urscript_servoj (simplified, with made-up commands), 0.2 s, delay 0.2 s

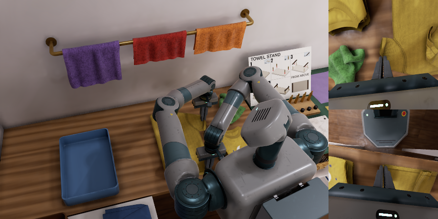R joints 87 14 -112 134 -108 77 -47, 343 -27 817, 0 -1 -100, 17 99 -1, 4. L joints 86 -10 -105 59 95 -75 59, 635 -166 822, -1 -2 -100, 18 98 -2, 4. Torso joints 687. Base. Camera -296 503 2099, 62 -29 -73, -42 -91 0
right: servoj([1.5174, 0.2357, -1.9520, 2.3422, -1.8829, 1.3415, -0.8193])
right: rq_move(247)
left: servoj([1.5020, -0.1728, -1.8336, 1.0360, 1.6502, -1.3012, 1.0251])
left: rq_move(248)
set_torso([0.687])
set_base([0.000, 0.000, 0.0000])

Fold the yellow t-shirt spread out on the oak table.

right: servoj([1.5544, 0.1611, -1.9288, 2.2811, -1.7448, 1.3926, -0.8317])
right: rq_move(248)
left: servoj([1.5496, -0.0340, -1.7503, 1.1887, 1.6911, -1.2750, 1.0239])
set_base([0.000, 0.000, -0.0001])
